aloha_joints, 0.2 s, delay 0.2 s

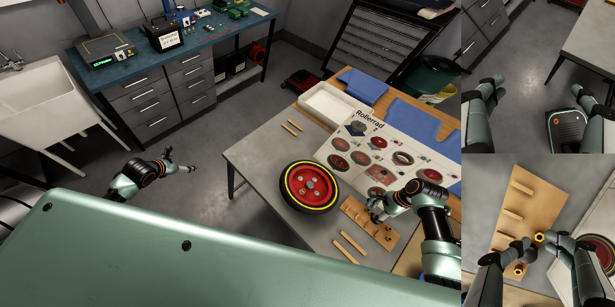R joints 7 40 67 40 -79 -6, 424 -538 44, 0 0 -100, 99 -15 0, 22, tips 0 -20 145, 12 18 146, -12 19 147. L joints -31 35 127 21 -53 103, 402 299 151, 60 -11 -79, -18 -98 0, 107, tips 0 63 145, 12 -61 147, -12 -62 147. Torso joints 931. Base. Camera 118 15 797, 50 12 -86, 23 -97 0
[-0.549, 0.607, 2.219, 0.375, -0.926, 1.790, 0.85, 0.000, 0.063, 0.145, 0.012, -0.061, 0.147, -0.012, -0.062, 0.147, 0.129, 0.690, 1.166, 0.697, -1.386, -0.111, 0.17, 0.000, -0.020, 0.145, 0.012, 0.018, 0.146, -0.012, 0.019, 0.147, 0.931, 0.000, 0.000, 0.000]

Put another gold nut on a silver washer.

[-0.550, 0.607, 2.219, 0.375, -0.926, 1.791, 0.85, 0.000, 0.063, 0.145, 0.012, -0.061, 0.147, -0.012, -0.062, 0.146, 0.153, 0.657, 1.095, 0.668, -1.344, -0.144, 0.17, 0.000, -0.019, 0.145, 0.012, 0.018, 0.146, -0.012, 0.019, 0.147, 0.931, 0.000, 0.000, 0.000]
